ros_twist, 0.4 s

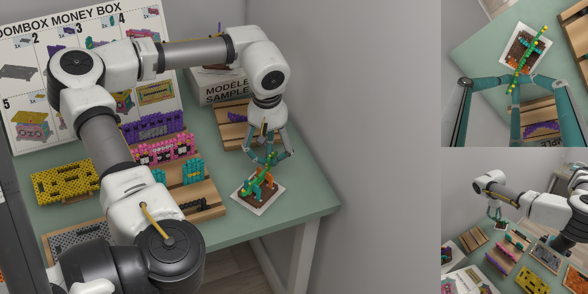R 402 -546 861, 2 -10 -99, 88 47 -3, 2, tips 0 -8 199, 5 5 199, -4 5 198. Base. Camera -527 -46 2101, 61 -25 -75, -37 -93 1

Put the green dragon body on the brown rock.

twist: {linear: {x: 0.001, y: 0.000, z: 0.002}, angular: {x: 0.00, y: 0.00, z: 0.00}}
gripper: {position: 0.006}
thumb: {thumb_x: 0.000, thumb_y: -0.028, thumb_z: 0.008}
index: {index_x: 0.027, index_y: 0.019, index_z: 0.011}
middle: {middle_x: -0.027, middle_y: 0.019, middle_z: 0.011}
cmd_vel: {linear: {x: 0.000, y: 0.000}, angular: {z: 0.000}}
